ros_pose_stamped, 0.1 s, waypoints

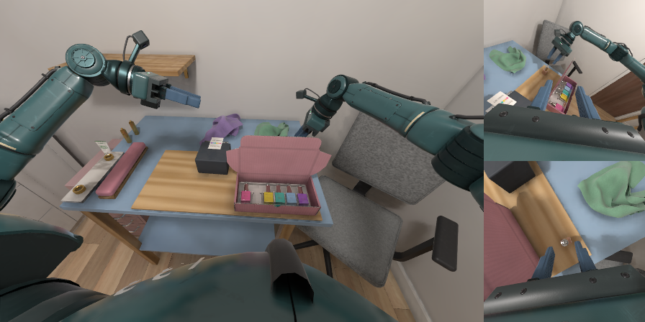R 636 -81 139, 7 37 -93, 98 -19 0, 40. L 477 211 329, 28 -88 -39, -88 -40 26, 46. Base. Camera 109 17 512, 70 15 -70, 20 -98 0
right_pose: {position: {x: 0.6358, y: -0.0814, z: 0.1395}, orientation: {x: -0.756, y: -0.626, z: -0.149, w: 0.121}}
right_gripper: {position: 0.0398}
left_pose: {position: {x: 0.4773, y: 0.2114, z: 0.3285}, orientation: {x: 0.738, y: -0.387, z: 0.395, w: 0.386}}
left_gripper: {position: 0.0458}
base: {forward: 0.0000, left: 0.0000, turn_left: 0.000}

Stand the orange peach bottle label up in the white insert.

right_pose: {position: {x: 0.6375, y: -0.0723, z: 0.1094}, orientation: {x: -0.757, y: -0.625, z: -0.147, w: 0.120}}
right_gripper: {position: 0.0291}
left_pose: {position: {x: 0.4769, y: 0.2110, z: 0.3276}, orientation: {x: 0.738, y: -0.390, z: 0.396, w: 0.384}}
base: {forward: 0.0004, left: 0.0000, turn_left: 0.000}
